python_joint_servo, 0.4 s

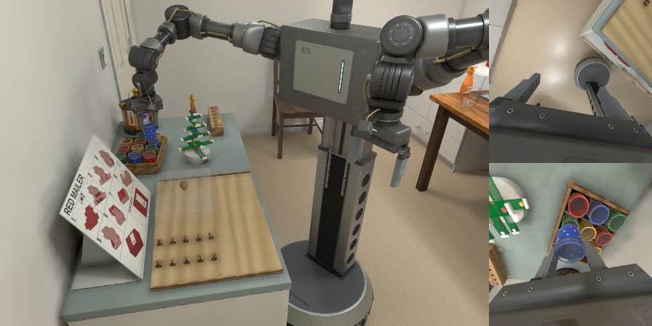R joints 115 62 -136 94 -73 0 35, 458 -580 180, -3 -20 -98, 99 -11 0, 48. L joints 140 50 -127 128 -75 27 150, 408 351 359, 0 0 -100, -19 -98 0, 110. Torso joints 840. Base. Camera 1099 646 801, -59 -62 -52, -72 70 -1
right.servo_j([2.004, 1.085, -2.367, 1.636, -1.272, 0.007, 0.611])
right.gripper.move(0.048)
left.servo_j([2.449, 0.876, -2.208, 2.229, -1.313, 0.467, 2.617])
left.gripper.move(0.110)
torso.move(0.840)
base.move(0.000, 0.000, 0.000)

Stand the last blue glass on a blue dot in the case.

right.servo_j([1.918, 1.146, -2.301, 1.236, -1.244, 0.062, 0.085])
right.gripper.move(0.042)
left.servo_j([2.448, 0.876, -2.209, 2.228, -1.314, 0.466, 2.616])
